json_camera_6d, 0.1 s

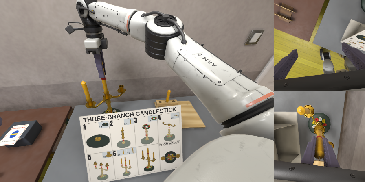R -166 -83 550, 0 80 60, -1 -60 80, 19. L -380 94 226, 0 80 60, 79 -37 49, 128. Base. Head -38 37. Camera 595, 0 -80 -60
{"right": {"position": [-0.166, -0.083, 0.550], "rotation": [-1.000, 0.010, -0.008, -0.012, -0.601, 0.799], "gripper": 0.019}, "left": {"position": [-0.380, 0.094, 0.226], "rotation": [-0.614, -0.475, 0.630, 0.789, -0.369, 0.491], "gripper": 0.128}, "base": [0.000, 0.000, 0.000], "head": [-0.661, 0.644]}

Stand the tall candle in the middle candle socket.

{"right": {"position": [-0.167, -0.077, 0.554], "rotation": [-1.000, 0.012, -0.008, -0.014, -0.598, 0.801], "gripper": 0.000}, "left": {"position": [-0.380, 0.094, 0.227], "rotation": [-0.614, -0.474, 0.631, 0.789, -0.369, 0.491], "gripper": 0.128}, "base": [0.000, 0.000, 0.000], "head": [-0.658, 0.644]}
